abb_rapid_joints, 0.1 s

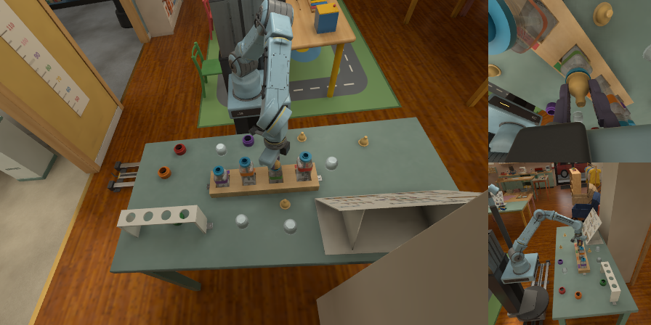R joints -32 41 -36 83 5 75 -90, 627 103 136, 2 1 -100, 86 -50 1, 26. Torso joints 497. Base. Camera 1086 75 806, -56 -10 -82, 2 99 -13
MoveAbsJ [-31.8,40.6,-36.2,83.2,5.3,74.6,-89.7], vmax, fine, tool0;
g_MoveTo 26.5;
Set_torso [496.8];
Set_base [0.0,0.0,0.0];

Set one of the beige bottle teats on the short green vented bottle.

MoveAbsJ [-31.7,40.8,-36.1,83.3,5.5,74.2,-89.6], vmax, fine, tool0;
g_MoveTo 22.3;
